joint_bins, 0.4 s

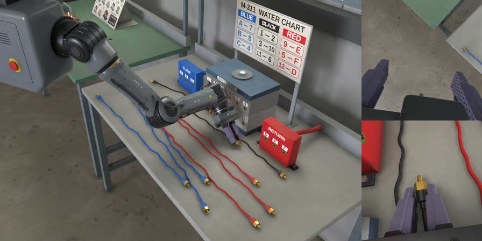R joints 10 40 1 68 -41 -96 -35, 376 -658 813, -33 -62 -71, -88 47 -1, 18. L joints 143 -3 133 72 77 61 -145, 535 396 1315, 0 0 -100, 0 -100 0, 94. Torso joints 463. Base. Camera -764 -975 1771, 72 36 -59, 44 -90 -1

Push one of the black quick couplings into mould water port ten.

100 127 158 195 91 124 103 1 128 128 128 128 128 128 128 255 128 128 128 128
